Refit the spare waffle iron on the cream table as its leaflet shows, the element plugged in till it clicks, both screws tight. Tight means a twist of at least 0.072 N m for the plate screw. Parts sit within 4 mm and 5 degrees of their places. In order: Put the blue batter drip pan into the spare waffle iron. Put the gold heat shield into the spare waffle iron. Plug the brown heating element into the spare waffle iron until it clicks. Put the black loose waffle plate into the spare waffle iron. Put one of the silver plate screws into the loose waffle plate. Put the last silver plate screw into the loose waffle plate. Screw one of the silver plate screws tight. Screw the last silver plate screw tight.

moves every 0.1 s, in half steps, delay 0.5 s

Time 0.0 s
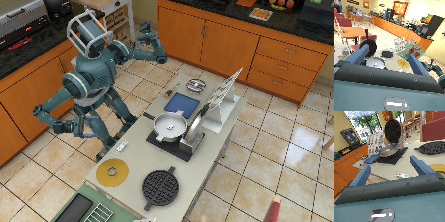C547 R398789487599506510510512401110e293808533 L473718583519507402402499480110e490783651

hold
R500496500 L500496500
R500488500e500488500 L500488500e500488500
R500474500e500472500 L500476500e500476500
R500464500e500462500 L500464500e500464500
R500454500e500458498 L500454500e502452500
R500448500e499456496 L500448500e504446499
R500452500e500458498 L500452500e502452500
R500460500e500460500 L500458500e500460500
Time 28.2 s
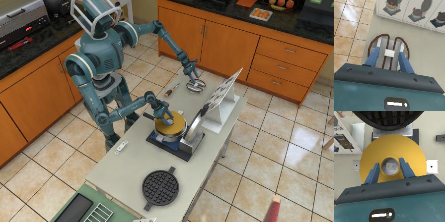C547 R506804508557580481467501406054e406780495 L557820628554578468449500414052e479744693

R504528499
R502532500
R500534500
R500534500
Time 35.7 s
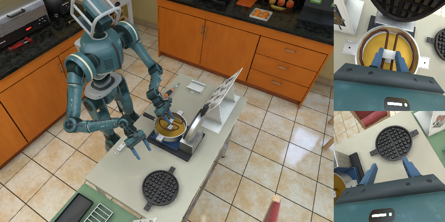C547 R469798443546577455430500428070e370771475 L506803507553578468448500415033e480775600

L494516499
L494518499
L498516498
L500514500
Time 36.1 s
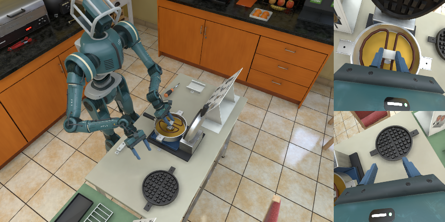C547 R469798444546577455431500428070e370771475 L507806507553578467448500415033e479776600

L500512500
hold
L498502498500502500500
hold
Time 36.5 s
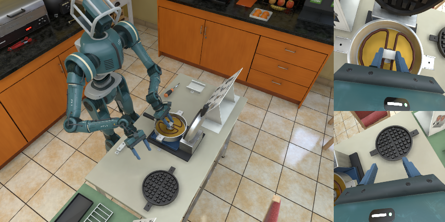C547 R469798444546577455431500428070e370771475 L506809507553578468448500415033e478776600

hold
L500506498
L500514498
L498520500
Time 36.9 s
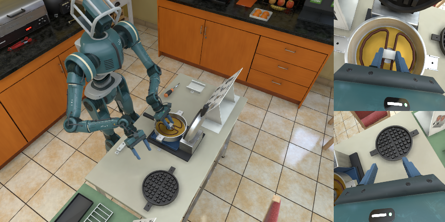C547 R469798444546577455431499428070e370771475 L506812507553578468448500415033e478777600

L498526500
L498532500502500500500
L498534500
L498534498
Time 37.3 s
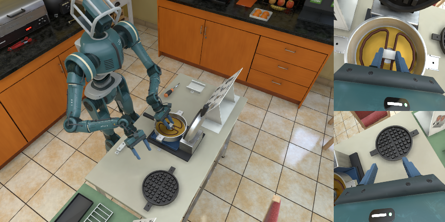C547 R469798444546577455431499428070e370771475 L506812507553578467447500415033e478777600

L496532499
L496524499
L496514499
L496506499
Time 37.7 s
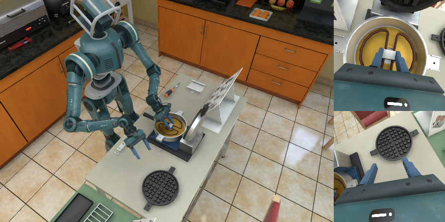C547 R469798444546577455431499428070e370771475 L506813507555577466448500415034e477778600

L496500499
hold
L496498499
hold
hold
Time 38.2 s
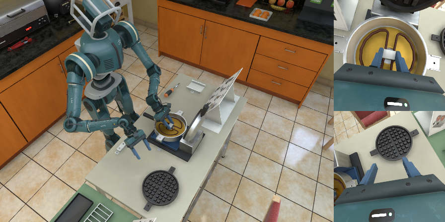C547 R469798444546577455431499428070e370771475 L506813507555577466448500415034e477778601

L500500500500500500500
hold
hold
hold
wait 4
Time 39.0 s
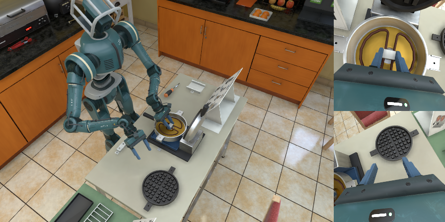C547 R469798444546577455430499428070e370771475 L506813507554577467448500415033e477778601

L500500500500500500515
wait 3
L500496500
L500474502
L498450502
L496434503
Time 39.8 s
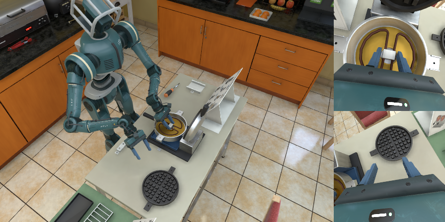C547 R469798444546577455431499428070e370771475 L506813507554577467448500415047e477778601

L495424509
L498424529
L501434550
L503462568
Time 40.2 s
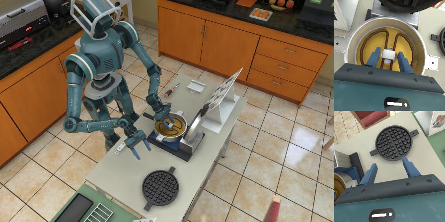C547 R469798444546577455431500428070e370771475 L506810507554577467448500415048e478777601

L506488576
L507500568502498500500
L505502552
L502502528
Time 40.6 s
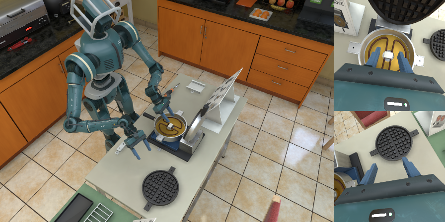C547 R469798444546577455431500428070e370771475 L505795510554577467447500415048e482774601

hold
hold
L500502500
hold
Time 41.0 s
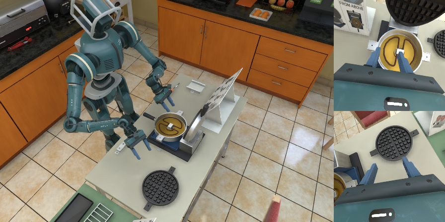C547 R469798444546577455431500428070e370771475 L506789525554577467448500415048e487776613

hold
B501497501
B502491504
L500500498 B502485507
B503480509
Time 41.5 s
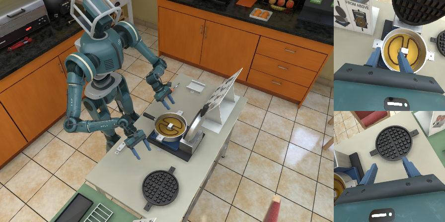C547 R469798444546577455431499428070e370771475 L506790529554577468448501414048e487776616

B505475511
B506471514
B506468515
B506466516
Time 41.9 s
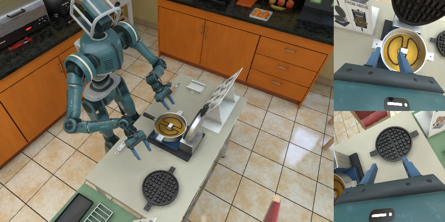C547 R469798442546577455431499428070e370771473 L506790527555577468449500414048e486776615

B506465516
B506465516
B507466516
B507468515
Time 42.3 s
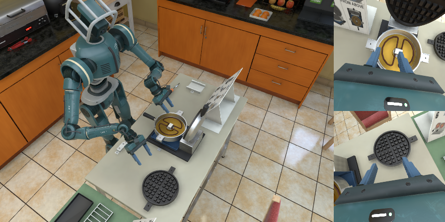C547 R471798434548577457434499425070e371771462 L504790521556577470452501412048e482776608

B506470514
B504474512
B503479510
B503484508
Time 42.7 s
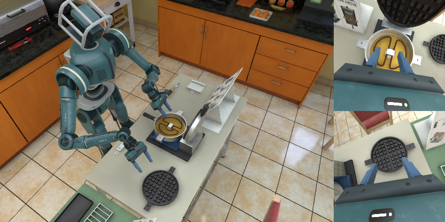C547 R473798423550577460438499422070e371771447 L502790511557577473456501410048e475776598

B502489505
B501495502
hold
B500499501
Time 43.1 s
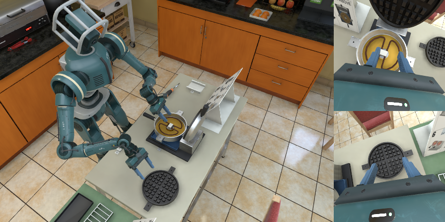C547 R475798414551577462441500419070e373771433 L501790504558577475460501408048e470776589

B500498501
B501497501
B501496502
B501495503
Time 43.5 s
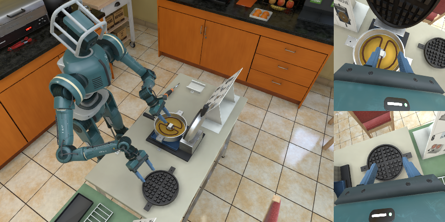C547 R476798412552577463442500419070e374771428 L501790501559577476461501408048e469776585

B501494503
B501493502
B501493503
B501493504
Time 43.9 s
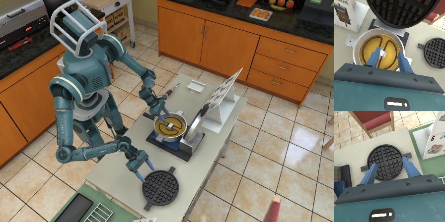C547 R476798411552577463442500418070e374771428 L501790501559577476462501408048e468776585

B502492504
B502491504
B502491504
B501490504
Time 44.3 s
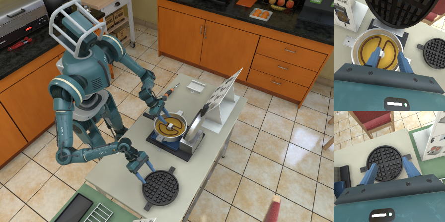C547 R477798409552577463443499418070e374771425 L500790499559577477462501407048e468776583

B501490504
B502490505
B502490505
B502490505
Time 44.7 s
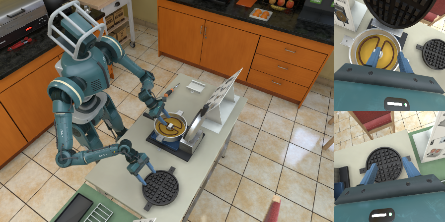C547 R478798407553577464444499417070e375771422 L500790497559577477464501407048e466776581

B502489505
B502489505
B502490505
B502490505
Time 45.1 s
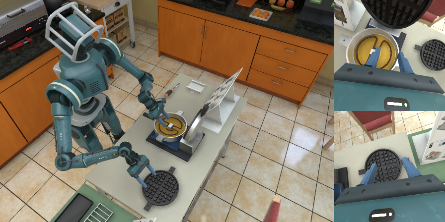C547 R479798404553577464445500416070e376771417 L500790495560577478465501406048e465776577

B501490504
B501491504
B502491504
B502492504
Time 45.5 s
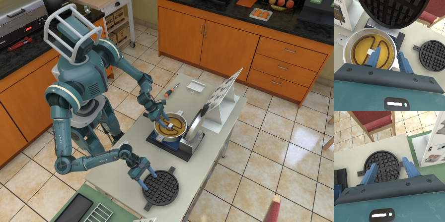C547 R480798401554577465446500416070e377771412 L500790492560577479466501406048e463776574

B501492504
B501493503
B501494503
B501494503
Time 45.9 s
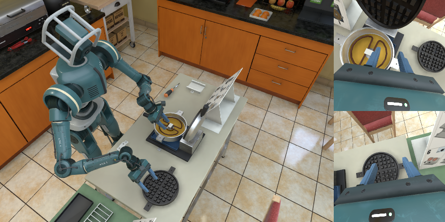C547 R481798398554577466447500415070e378771408 L499790489560577480468501405048e462776571

B501495502
B501496502
B501497501
B500498501
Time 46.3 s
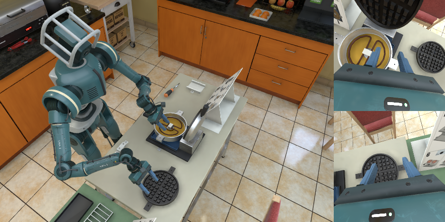C547 R482798396555577467448500414070e378771405 L499790487560577480469501405048e461776568

hold
hold
hold
hold
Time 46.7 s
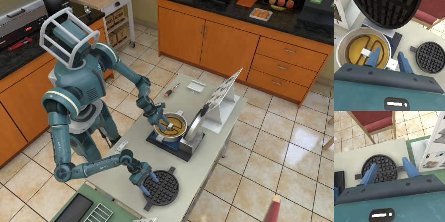C547 R482798395555577467449500414070e379771403 L499790486560577481469501405048e460776567

hold
hold
hold
hold
hold
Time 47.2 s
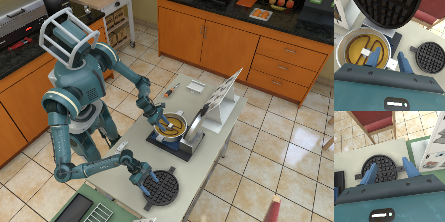C547 R482798395555577467449499414070e379771402 L499790486560577481469501405048e460776567

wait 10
R500502500500502500480
R497508496503514504500
R495518491505526505500
R492526487507538507500
R488532485509548509500
R488536483513556510500
R488540483515562510500
R488542483515564508500
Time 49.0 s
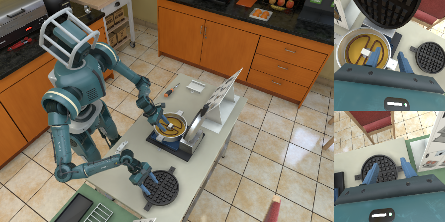C547 R482799394553578465445499416056e380772403 L499790486560577481469501405048e460776567

R486542486517564506500
R486540486517564504500
R486540488517564504500
R489540489518564500500
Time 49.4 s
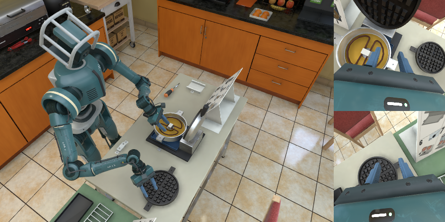C547 R480806391533583456420501440050e388775408 L499790486560577481469501405048e460776567

R490540489518560498500
R493534491514554498500
R493530493512546496500
R495524495509538495500
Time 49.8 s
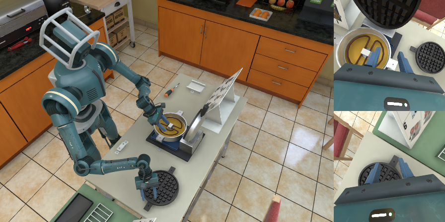C547 R477815388507590457401501485050e399777415 L499790486560577481469501405048e460776567

R495518495508528497500
R500508498504514497500
hold
R500500500500500500500
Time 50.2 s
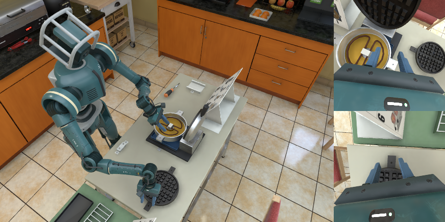C547 R474823386490595470405500531050e407776420 L499790486560577481469501405048e460776567

hold
hold
R499516504500500500497
R499532508
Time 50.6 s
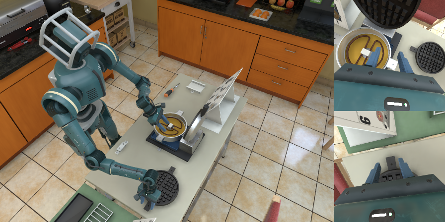C547 R474827385487597478414500551050e410775422 L499790486560577481469501405048e460776567

R499538508
R501532504498500500500
R500526502
R500520502
R500512500
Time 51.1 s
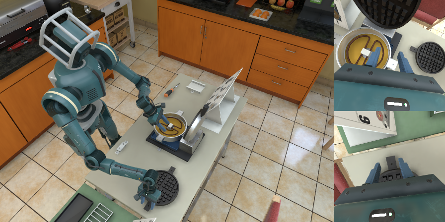C547 R474828385487597478414500551049e410775422 L499790486560577481469501405048e460776567

hold
hold
hold
R500500500500500500460
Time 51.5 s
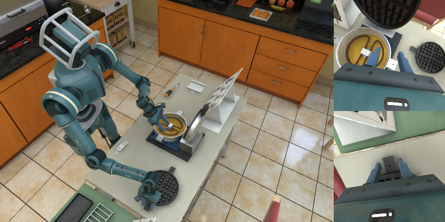C547 R474836386487596477414500551047e410776424 L499790486560577481469501405048e460776567

R500500500500500500460
R500500500500500500460
R500500500500500500465
hold
hold
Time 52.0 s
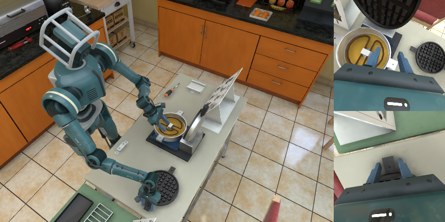C547 R474837386487596477414500551047e410776424 L499790486560577481469501405048e460776567

R489500506
R470500518
R450500531e442542506
R437500539e429548509
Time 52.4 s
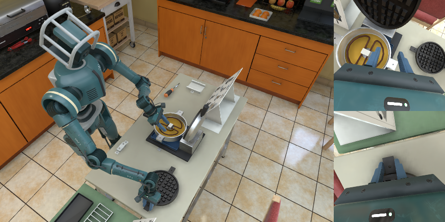C547 R474837386487596477414500551030e410776424 L499790486560577481469501405048e460776567

R431500541
R429500544500498502500
R429500544
R429500544
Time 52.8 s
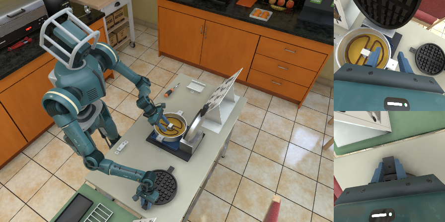C547 R470837389487596477415501552030e407779424 L499790486560577481469501405048e460776567

R431500541
R438500538
R450500533
R459498526
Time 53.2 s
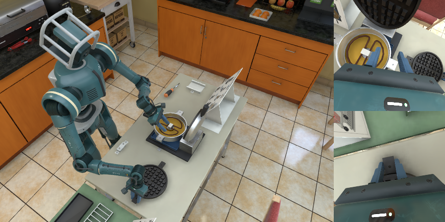C547 R455837398487596477415501553030e391788426 L499790486560577481469501405048e460776567

R474498516
R489500508
R498500502500498500500
hold
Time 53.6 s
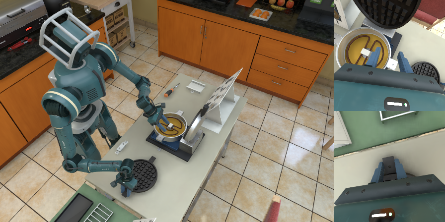C547 R441837406487596477415501552030e375793428 L499790486560577481469501405048e460776567

hold
L490504497501488504500
L479508495501474508500
L470512490502462512500
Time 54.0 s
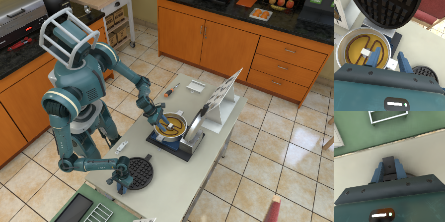C547 R436837409486596477415500552030e369793429 L499790486560577481469501405048e460776567

L464516489502454514500
L462516489502454512500
L464514487500458512500e502482453
L464512485496458515500e551432475
L460514487496448515500e565408475
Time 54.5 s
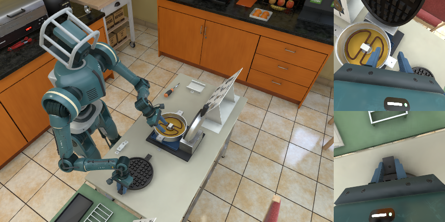C547 R436837409486596477415500553030e369793429 L496791485559580489482500402048e459777562

L454518488494440517500e542422464
L447518481490438517500e513454460
L447518477488436516500e495478462
L448522477488438516500e488492467
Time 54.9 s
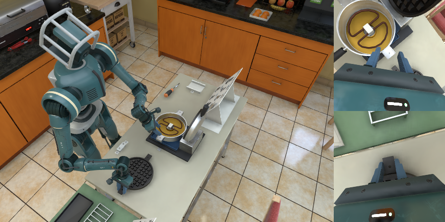C547 R436837409486596477415500552030e369793429 L488794482550586507515499401048e456776550

L454532476486442514500e491494477
L475562475487456510500e496494484
L497588476493472505500e490502485
L510590483496486503500e482514482
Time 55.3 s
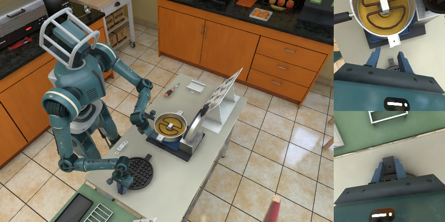C547 R436837409486596477415500552030e369793429 L477798479533592522557499418048e465761543

L515580488
L517564490
L513548494
L506524497
